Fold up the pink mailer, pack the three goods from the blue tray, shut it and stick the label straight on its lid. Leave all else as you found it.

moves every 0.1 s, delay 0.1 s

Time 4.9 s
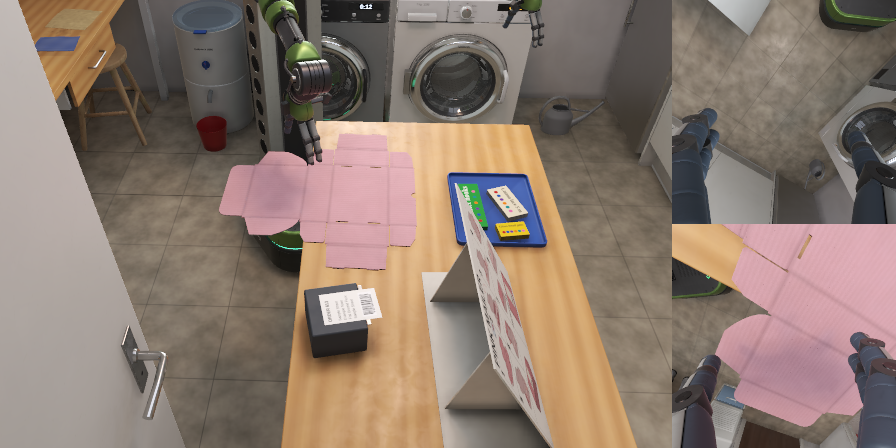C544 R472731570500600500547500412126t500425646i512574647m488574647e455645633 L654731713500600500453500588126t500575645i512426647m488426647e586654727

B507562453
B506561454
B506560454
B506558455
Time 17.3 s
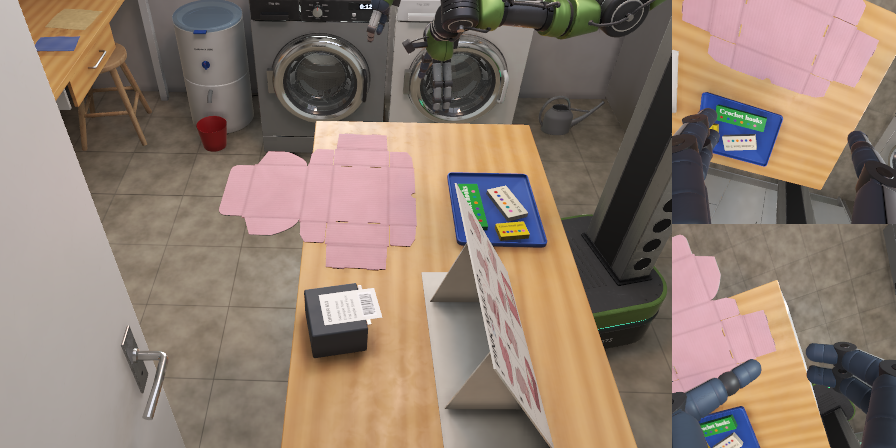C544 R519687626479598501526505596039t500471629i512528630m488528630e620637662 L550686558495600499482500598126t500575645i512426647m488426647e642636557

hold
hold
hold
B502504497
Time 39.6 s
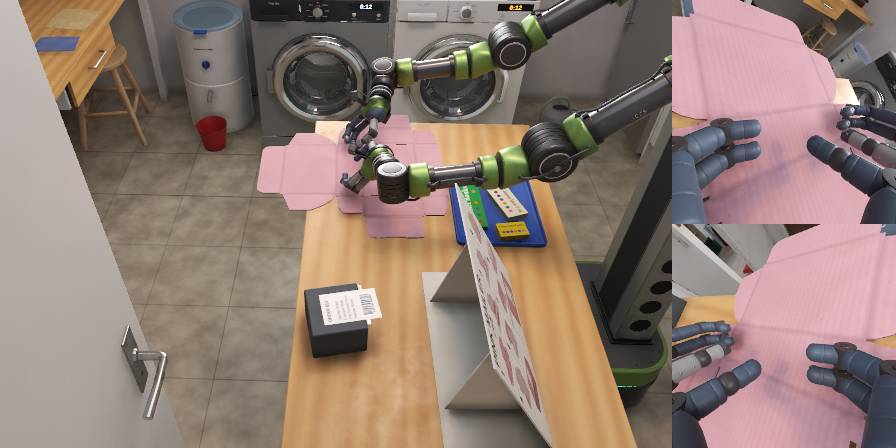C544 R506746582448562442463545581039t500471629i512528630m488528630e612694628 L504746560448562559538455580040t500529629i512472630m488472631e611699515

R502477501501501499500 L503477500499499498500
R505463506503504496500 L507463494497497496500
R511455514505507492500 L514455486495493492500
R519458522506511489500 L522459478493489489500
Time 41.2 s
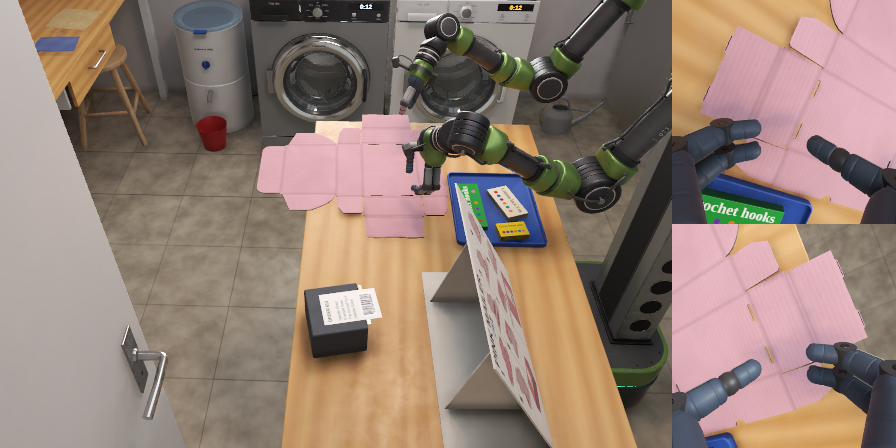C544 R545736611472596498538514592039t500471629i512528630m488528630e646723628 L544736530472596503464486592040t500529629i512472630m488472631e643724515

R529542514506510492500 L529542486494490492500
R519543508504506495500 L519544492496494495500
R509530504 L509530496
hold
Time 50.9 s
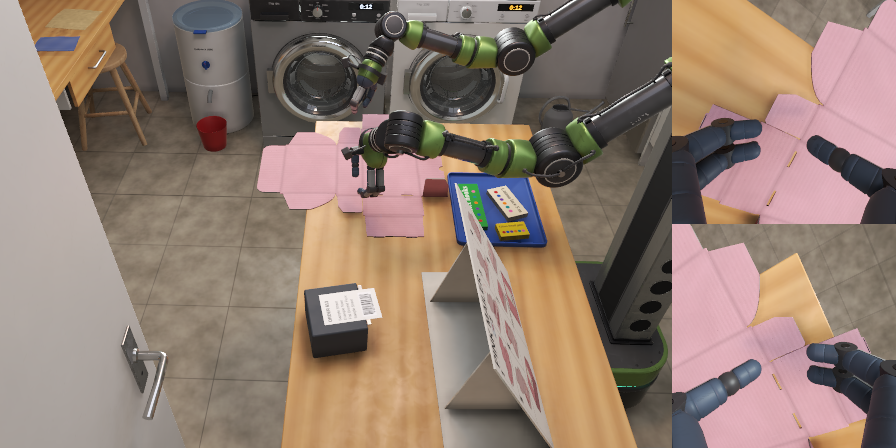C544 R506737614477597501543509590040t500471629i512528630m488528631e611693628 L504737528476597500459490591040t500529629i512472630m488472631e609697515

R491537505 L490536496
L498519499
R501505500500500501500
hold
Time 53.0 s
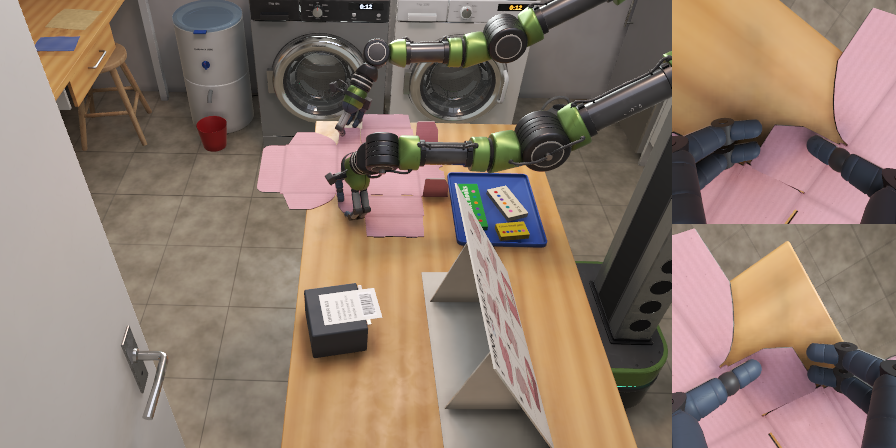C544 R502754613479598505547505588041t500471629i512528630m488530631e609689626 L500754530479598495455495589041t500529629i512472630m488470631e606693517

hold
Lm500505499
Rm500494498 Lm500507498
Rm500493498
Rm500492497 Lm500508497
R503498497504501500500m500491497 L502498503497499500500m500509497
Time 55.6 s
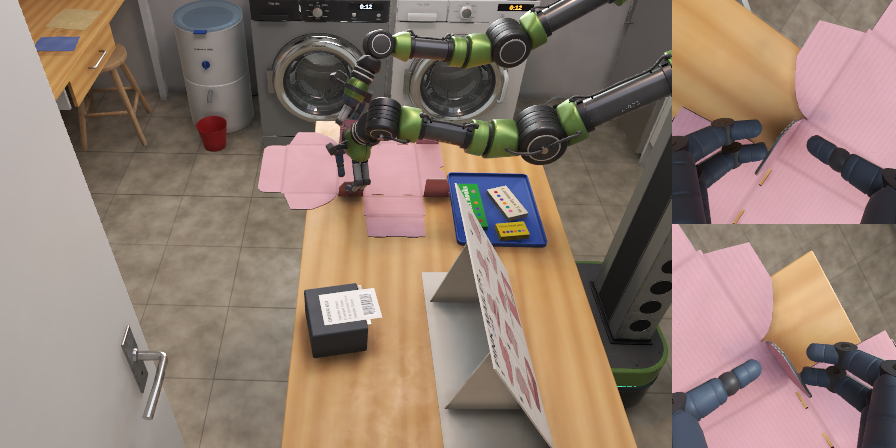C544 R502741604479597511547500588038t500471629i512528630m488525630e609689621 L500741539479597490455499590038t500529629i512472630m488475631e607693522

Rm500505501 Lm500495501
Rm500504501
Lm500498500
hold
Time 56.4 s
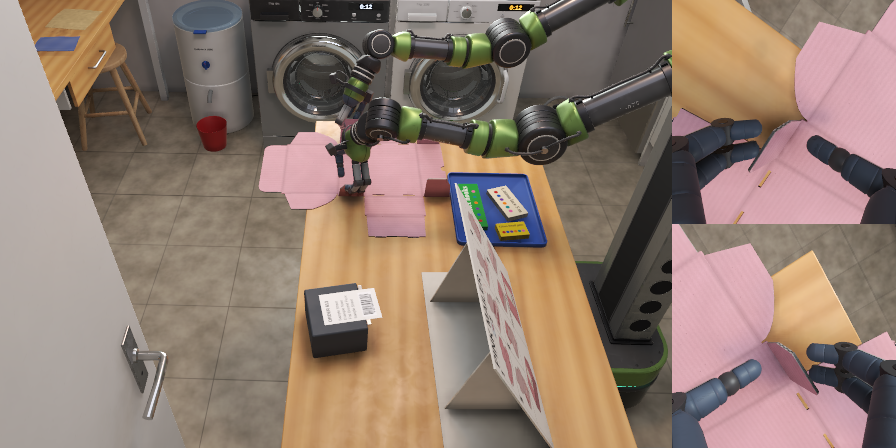C544 R502741605479597510547501588041t500471629i512528630m488530631e609690621 L500741538479597491455499590041t500529629i512472630m488470631e607693522

R503498520491497502500 L502498481509503502500
R504504522488493504500 L503503479512506504500
R504512521485490506500m500499500 L504510480514509506500m500501500
R504519518484488507500 L504516482516511507500
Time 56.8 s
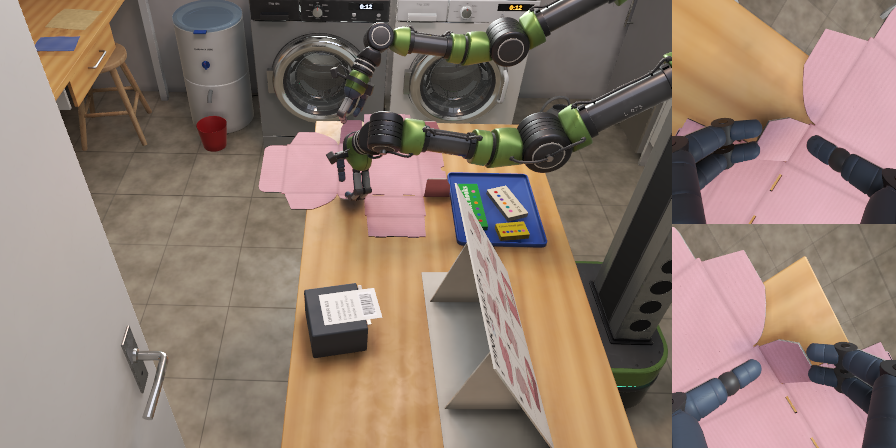C544 R503742611476597496541514590040t500471629i512528630m488529631e611692628 L501742532475597504461486591040t500529629i512472630m488471630e608695515

R504524513484488507500 L504524486516512507500
R504525506485489507500 L503526491516512506500
R504517494489491506500 L503519503512510505500
R504506483493492506500 L504508514508508505500
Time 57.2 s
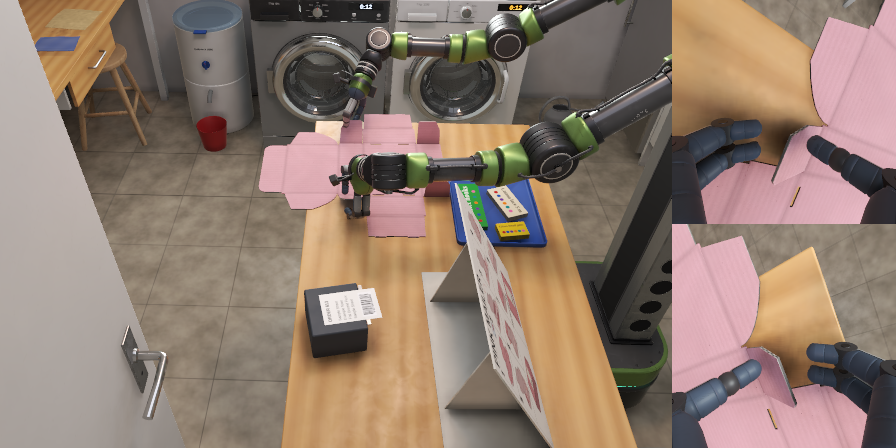C544 R503750613470592476527533591040t500471629i512528630m488528631e611692635 L501750529471592525475467591040t500529629i512472630m488472631e608694508

R504492478496493508500 L505494521504507506500
R505481477498492510500 L505484523502507508500
R506475478499491514500 L505477523501508512500
R507475478499489517500 L506476522501509516500
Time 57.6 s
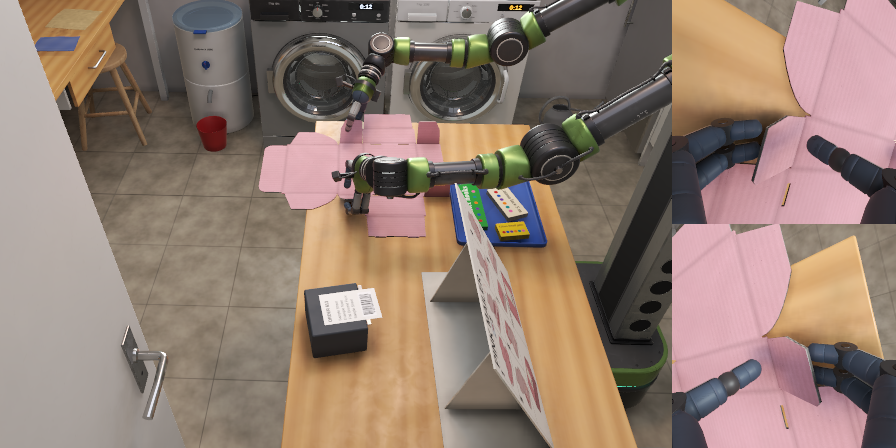C544 R504746605462587470514538591040t500471629i512528630m488528631e614697632 L502747537465588531487462592040t500529629i512472630m488472631e611698510

R507480478497487518500 L507478521502511518500
R507484478496485517500 L507482520504513518500
R506489477496483516500 L506487521504516516500
R506494474496482515500 L506492523504517515500
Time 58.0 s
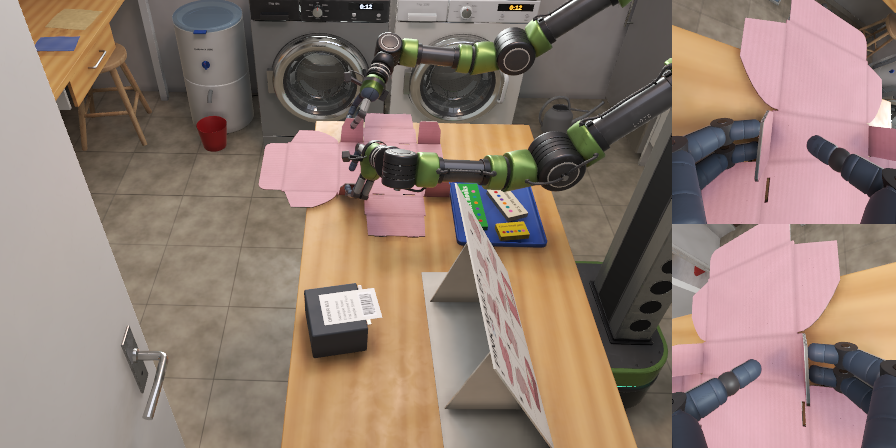C544 R506740597451577459490541590040t500471629i512528631m488529631e618701631 L504740544453578540509459591040t500529629i512472630m488472631e615704512

R505501471495484514500 L506497527504517514500
R505507470494487513500 L506503529505515513500
R505514471494490511500m500498499 L505509530506512512500
R504518474495493508500 L504514528506509510500
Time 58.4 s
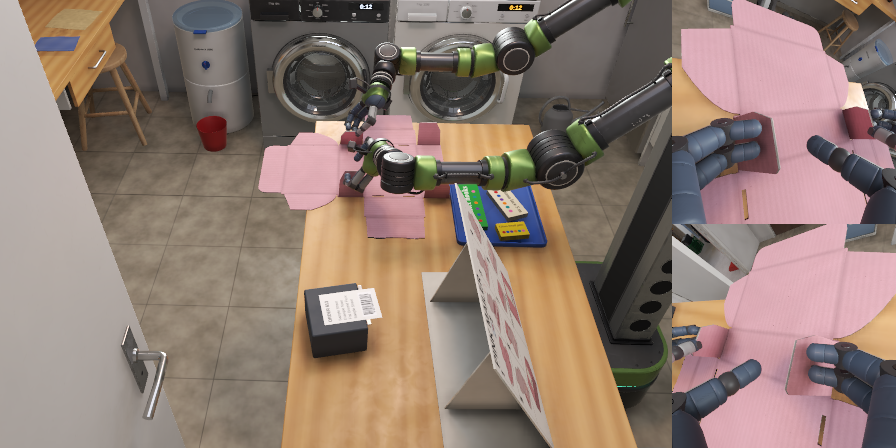C544 R507741587448566446468543584040t500471629i512528630m488529631e617700629 L505741554449568553532457585041t500529629i512472630m488471631e614703513

R503516481496496504500 L503516523505505507500
R502509489 L503516517504503503500
R502498495m500499500 L502510510m500501500
R503486500501501499500 L502501505
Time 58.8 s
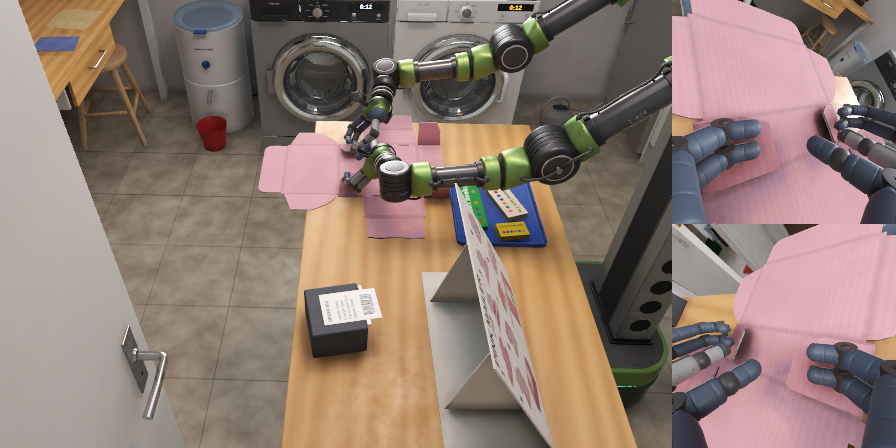C544 R507745582447562442464545582040t500471629i512528630m488528630e615697628 L505746561449562559539455580040t500529629i512472630m488472631e612700515

R505468507503503496500 L504483501499500498500m500501500
R508455515504506493500 L508466500498499496500
R512455525506510489500m500500501 L519458504498498491500
R517466532507514486500 L531461510498498485500
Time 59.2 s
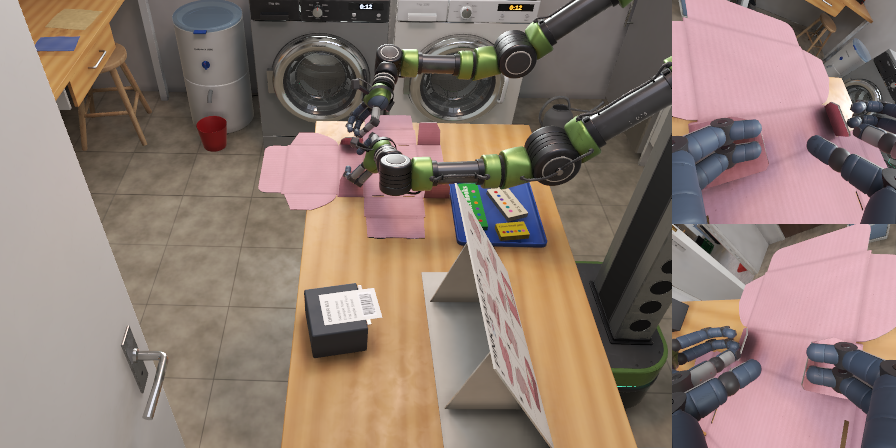C544 R509733586449569448472544586039t500471629i512528630m488527630e620703628 L507738561451565558536455582040t500529629i512472630m488472631e616704516

R518480538507516485500m500501500 L542474517499499481500
R518488540507517485500 L547488520499500479500m500499500
R517496542508517485500 L548503522500500478500
R518501542509517486500 L545515520500500479500
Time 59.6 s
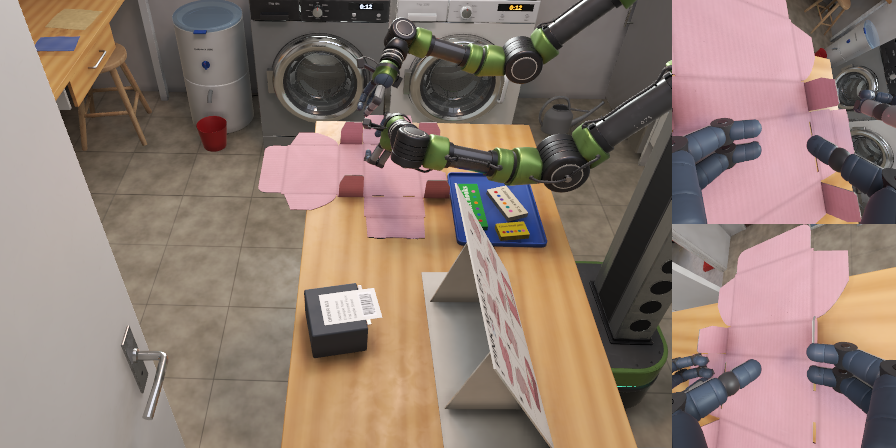C544 R515728600454581465497538592040t500471629i512528630m488528630e625708631 L523732567467576556523449583040t500529629i512472630m488472631e623711519

R518506544510517486500 L533532515500500484500
R518511544510517486500 L521545509500501491500
R518514545511517487500 L510538503
R517516545511517487500
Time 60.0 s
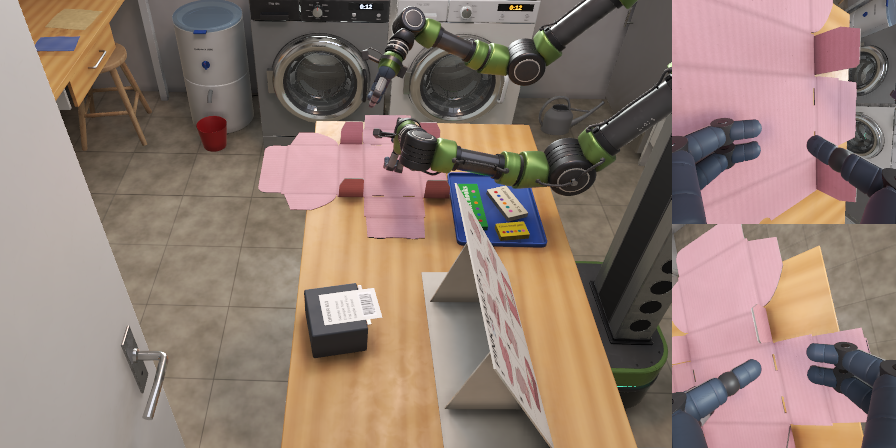C544 R521732616463591483522526594040t500471629i512528630m488528630e628711633 L532745571479580556516446583040t500529629i512472630m488472631e627714520

R518518545511517487500
R517522543511517488500
R514533536509514490500
R511542525507510492500
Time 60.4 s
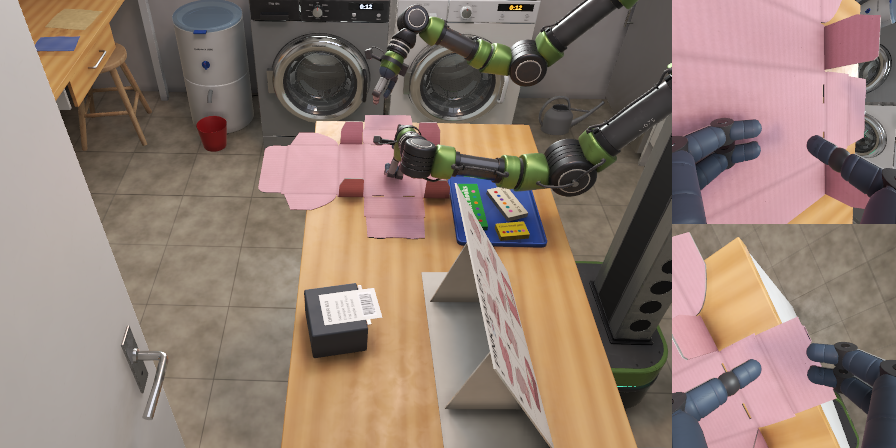C544 R527740631475597501543510590040t500471629i512528630m488528630e631713635 L532746571479580556516446583040t500529629i512472630m488472631e628714520

R507535513 L501500500
R504519505
R501505501501501500500
hold
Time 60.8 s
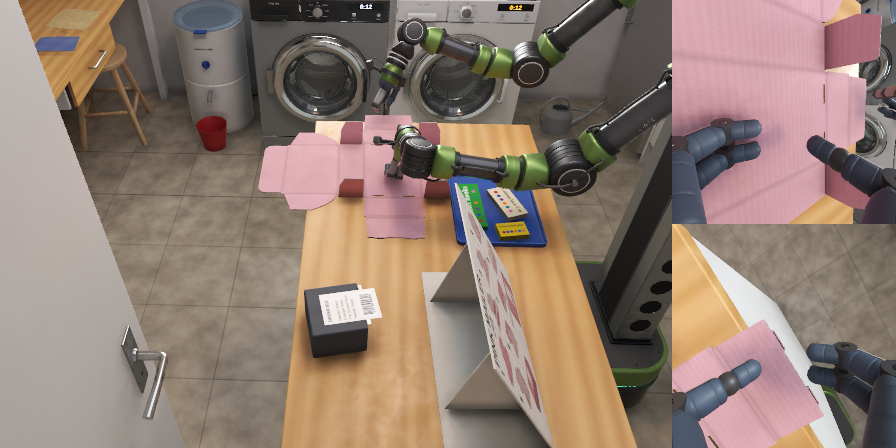C544 R528750635480598505547505588040t500471629i512528630m488528630e632714635 L532746571479580556516446583040t500529629i512472630m488472631e628714520

hold
hold
R501499500 L501499500
hold
R500499500
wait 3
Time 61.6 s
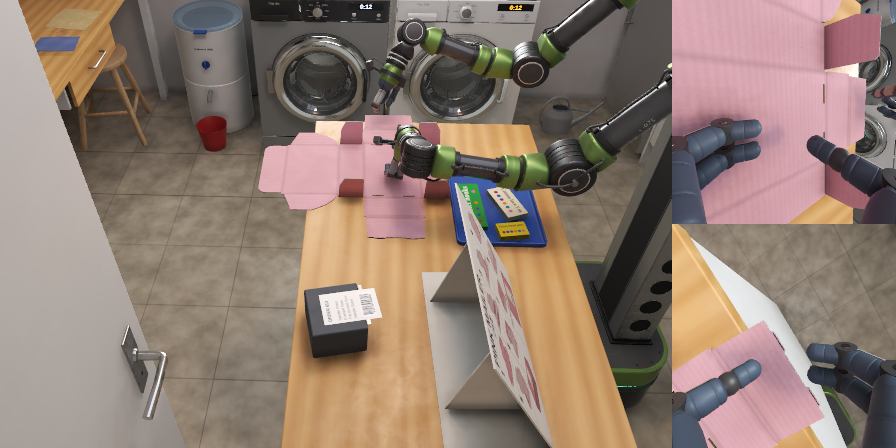C544 R528750635479598506548505588040t500471629i512528630m488528630e632714635 L532746572479580556516446583040t500529629i512472630m488472631e628714520

R504504498 L502506498
R506510497500501500500 L504513497500501499500
R506514495 L504517497
R504514494 L502515498
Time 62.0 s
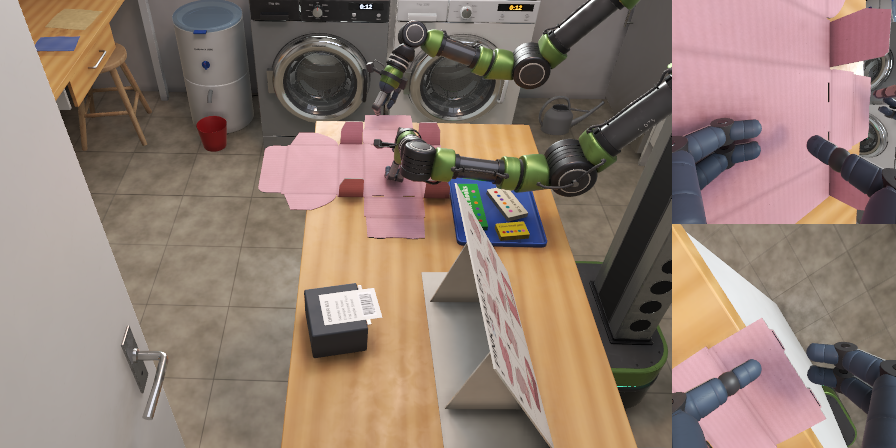C544 R529752634480598506548505588040t500471629i512528630m488528630e633715635 L532749571480580557517446582040t500529629i512472630m488473630e628714520

R502510493 L502517500
R501505492 L502519501
R499501492 L502519502m500494503
R499499493 Lm500492505
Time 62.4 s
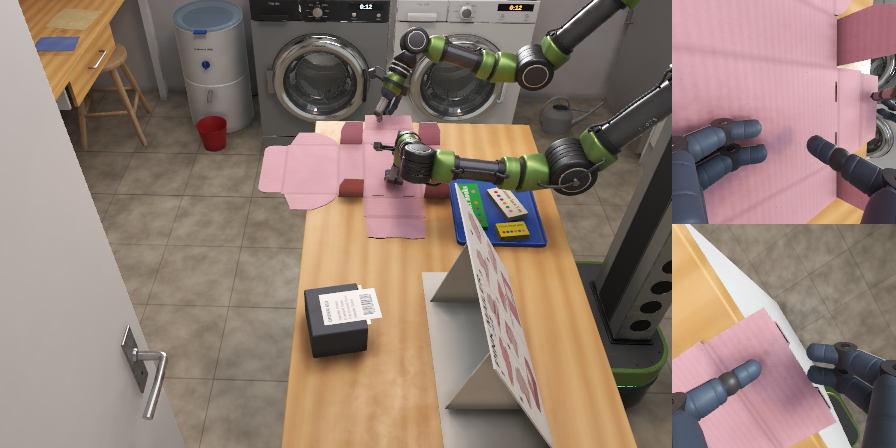C544 R530754631479598506548505587040t500471629i512528630m488528630e634715633 L532751570479581554517448584036t500529629i512472630m488480626e627714520

R499499495 Lm500489506
Rm500498500 Lm500487507
Lm500486508
Rm500496499 Lm500484509
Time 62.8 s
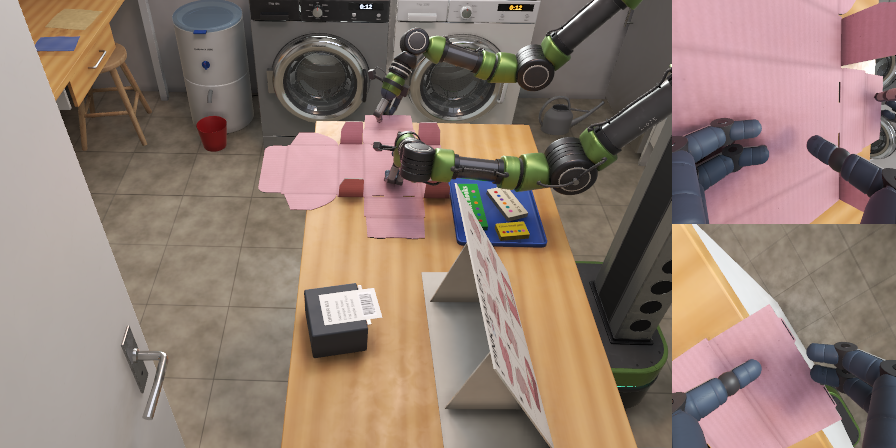C544 R530754630479598506548505587041t500471629i512528630m488531631e634715633 L532751570479582553516449585036t500529629i512472630m488480626e627714520

Rm500495499 Lm500482509
Rm500494499 Lm500481509
R499499497504500500500 Lm500481508
R499497494510500500500m500494498 Lm500480508
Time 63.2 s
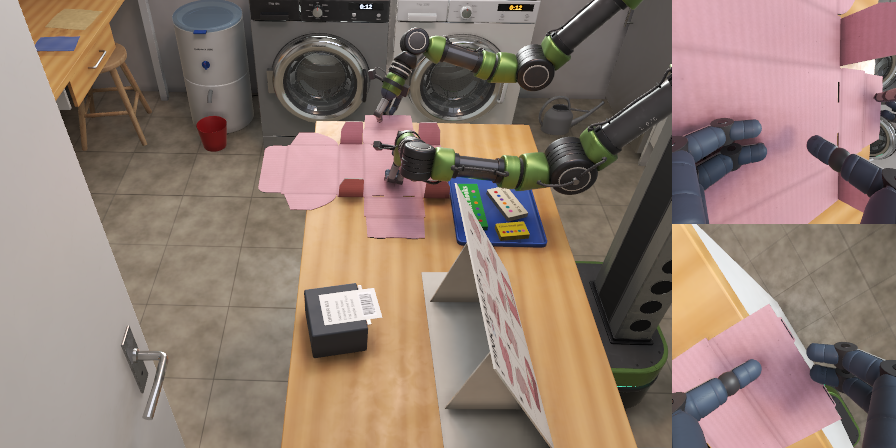C544 R530754631479598507548504588041t500471629i512528630m488530632e634715633 L532750570479582553516450585037t500529629i512472630m488477630e627714520

R499494492514500500500m500494498 Lm500480507
R499492493514501500500m500493497 Lm500480506
R499490493510501499500m500491497 Lm500479506
R499487493506501499500m500490496
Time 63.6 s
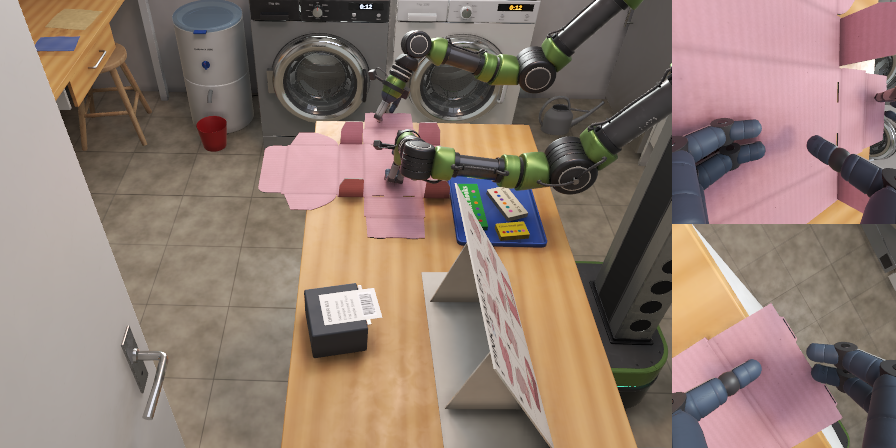C544 R530751630480595522548490587042t500471629i512528630m488532632e634715629 L532750570479583553516450585038t500529629i512472630m488476631e627714520

R499485491m500489496 Lm500479506
R499484490499500500500m500488495 Lm500478505
R499485488496500500500 L503518502506501500500m500478505
R499485487493501500500m500487494
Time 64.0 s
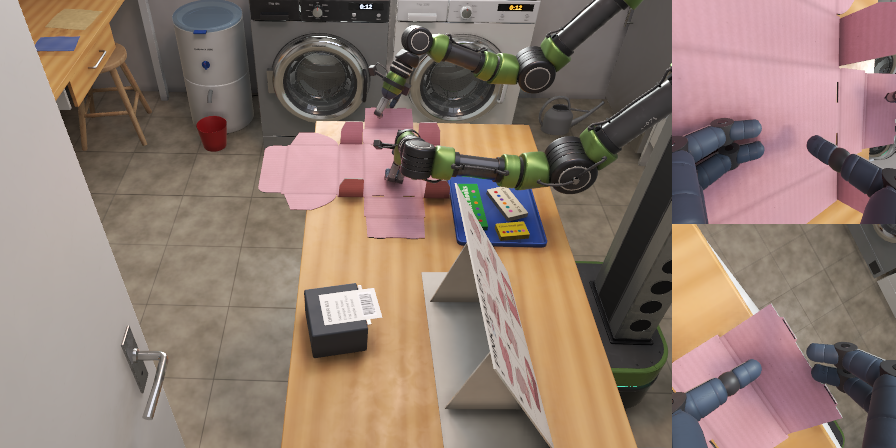C544 R530746628479595522548490587042t500471629i512528630m488532632e632714629 L532750571479582553516450585039t500529629i512472630m488475631e627714520

R499486486492501500500m500487494 L503518501m500478505
R499487484491501500500m500486494
R499491485492500500500m500486495
hold
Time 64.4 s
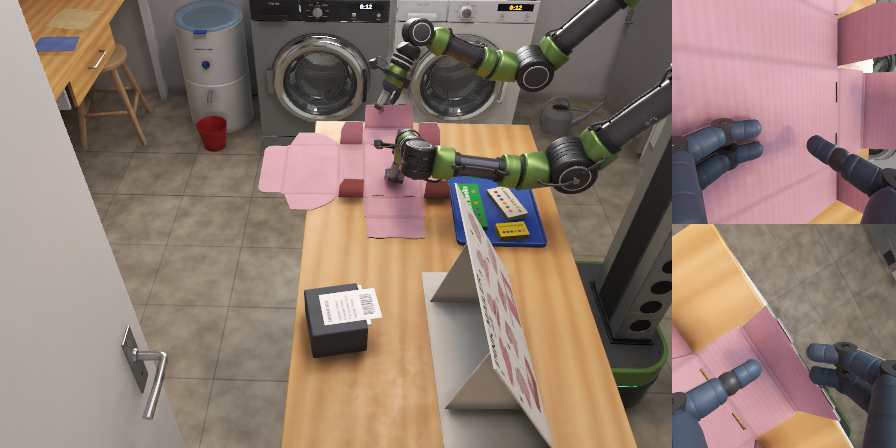C544 R530741624479597513548498588040t500471629i512528630m488528628e631713629 L532750571479582553517450585039t500529629i512472630m488474632e627714520

Rm500489498
Rm500495501 Lm500478504
Rm500506504
Rm500509504
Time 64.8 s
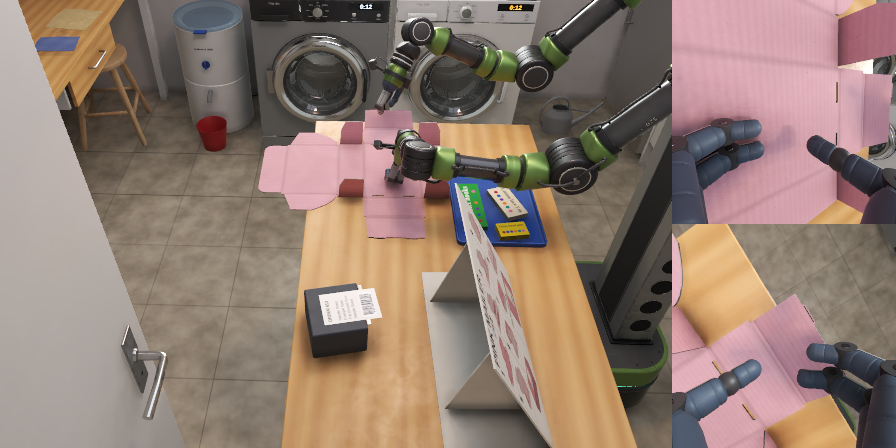C544 R530741622479597511548500588036t500471629i512528630m488520628e631714629 L532750570479582553516449585039t500529629i512472630m488475631e627714520

Rm500508503 Lm500477504
Lm500476504
R498501500
R498502500
Rm500501500
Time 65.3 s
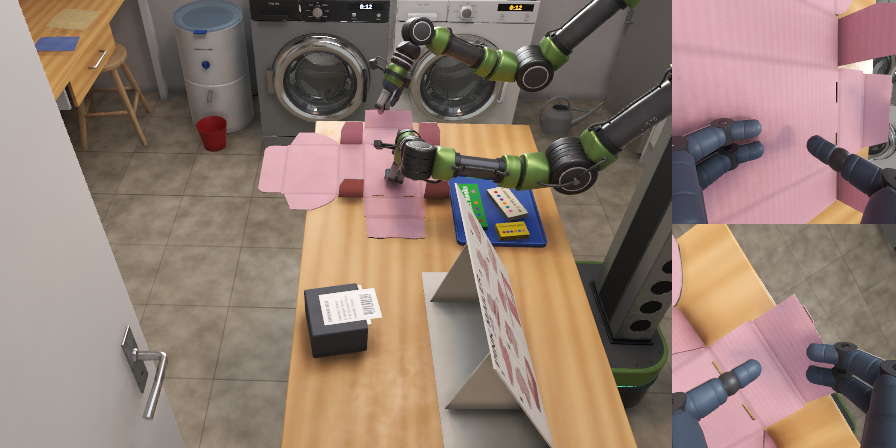C544 R529741622479597511548500588039t500471629i512528630m488527631e631713629 L532750570479582553516450585039t500529629i512472630m488474631e627714520

R498501499
hold
Lm500476503
hold
R499501501499500500500 Lm500475503
R500499511493498502500 Lm500475504
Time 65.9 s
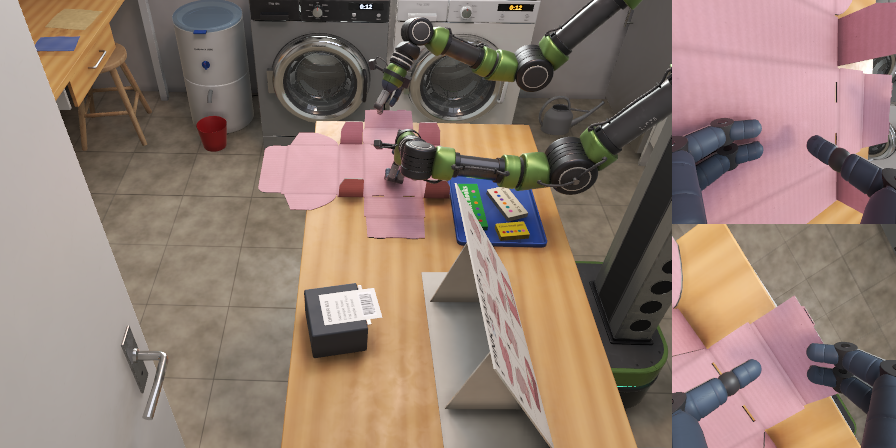C544 R529741623479597511548501588040t500471629i512528630m488528631e631713629 L532750571479582553516449585039t500529629i512472630m488474631e627714520

R501498523487495504500
R502503528482492506500
R503512527481490508500
R503524520481489509500
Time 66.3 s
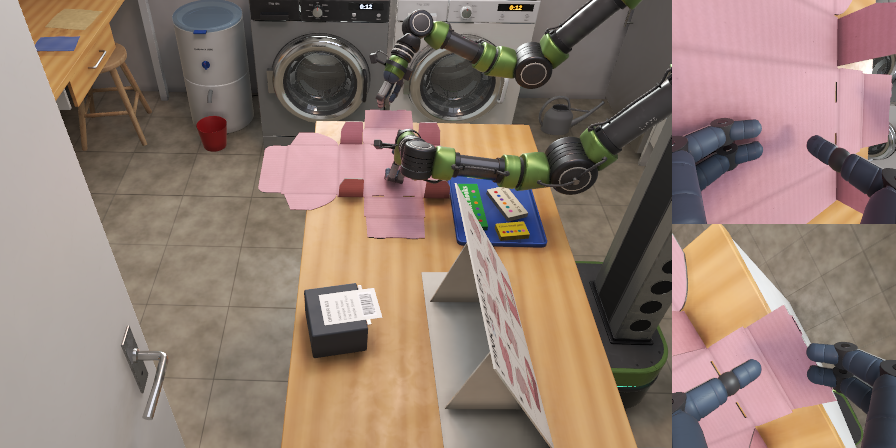C544 R530742630473596492540519589040t500471629i512528630m488528631e633715637 L532750571479582553516450585039t500529629i512472630m488474631e627714520

R503530514481489509500
R502531505483489507500
R501527497486491506500
R500516486492493504500
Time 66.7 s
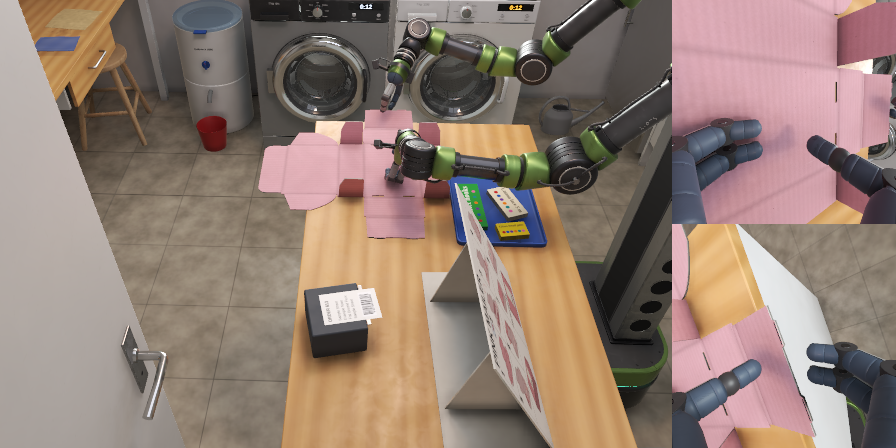C544 R531752633467589468526541588040t500471629i512528630m488528631e636716642 L532750571479582553516450585039t500529629i512472630m488473631e627714520

R500504479497495503500
R500490476502496503500
R500480477506496504500
R501474478507494508500 Lm500475505
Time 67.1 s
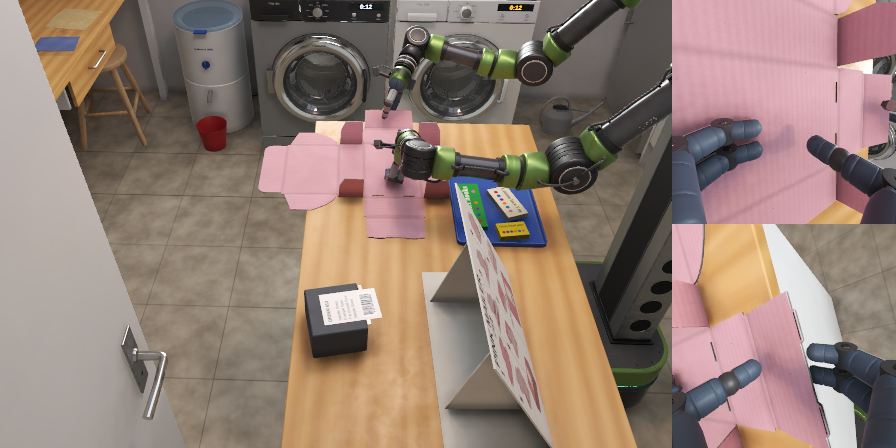C544 R531750626465587466519542589040t500471629i512528630m488528631e637717640 L532750571479582553516450585039t500529629i512472630m488474631e627714520

R502472478506492512500
R502476475504491508500
R501481471504491500500
R501487467503490495500i500499500
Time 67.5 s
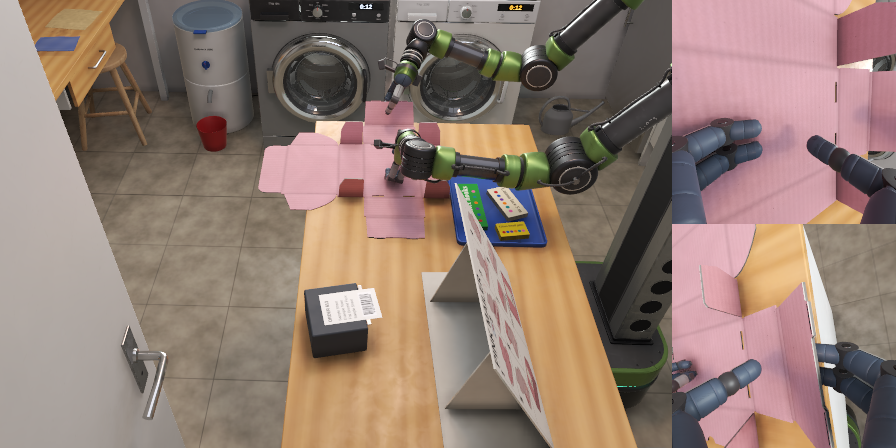C544 R532742618460586468507537592040t500471629i512529631m488528631e638718636 L532750571479582553516450585040t500529629i512472630m488473631e627714520

R500490466502488495500
R501492464500487497500
R501494464499488499500m500498500
R500497463498491500500m500496500
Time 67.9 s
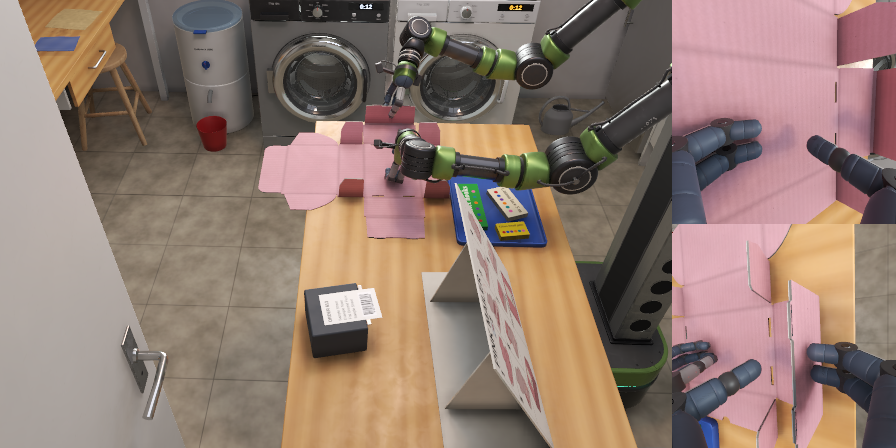C544 R532738607468588464495536593042t500471629i512528631m488532631e632714633 L532750571479582553516450585040t500529629i512472630m488473631e627714520

R500500463497494500500m500495499
R499502467496496500500m500494499
R499502474495498500500
R502497489m500497500
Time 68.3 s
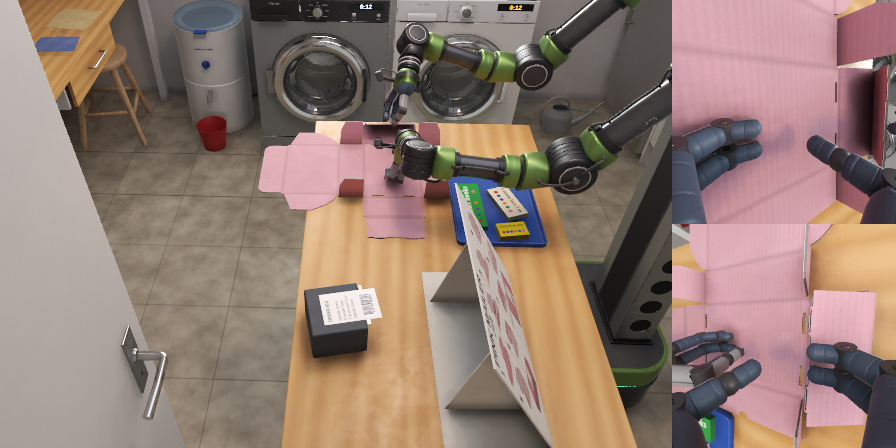C544 R533738596471586459489540591039t500471629i512528631m488527630e631713630 L532750571479582553516450585040t500529629i512472630m488473631e627714520

R508490504499500501500
R520483518502501503500
R534478524505502505500m500500501 Lm500476504
R549480520507503507500m500502500 L503512499
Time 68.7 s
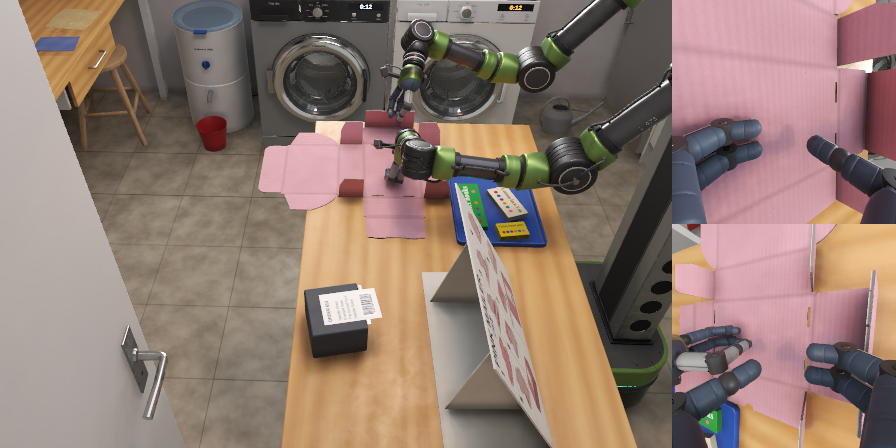C544 R539733600467586460489538592038t500471629i512528631m488526630e636717631 L532750571479582553516450585039t500529629i512472630m488473631e627714520

R557484508509503507500m500502500 L502504499m500476505
R547488485508503504500m500502500 L502488498
R529488462505502499500 L500472495503500500500
R504490447502501495500 L494459488500500500500m500484501
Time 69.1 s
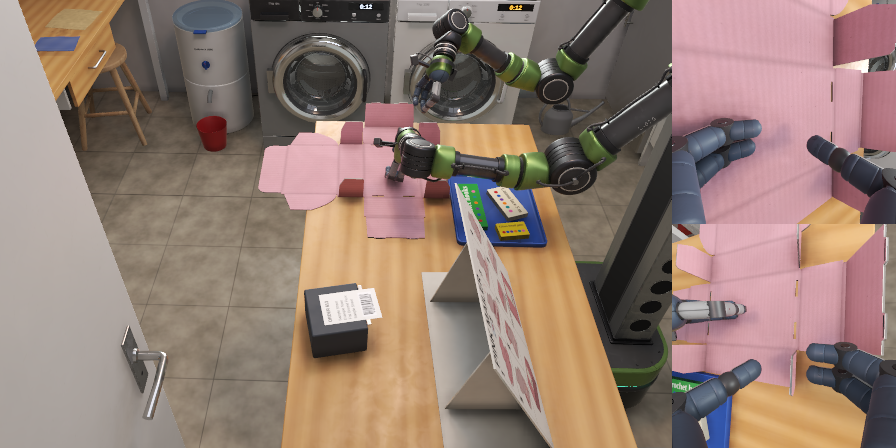C544 R554728598461587469491529595039t500471629i512528631m488528631e650725628 L532747571480582554516448584048t500529629i512472630m488456636e627714520

R485495443500500492500 L488454482496499501500m500504498
R468503448499499492500 L482459474491497501500m500517495
R458512455498499493500 L477467469487496501500m500519495
R454523462498499494500 L471475465485496500500
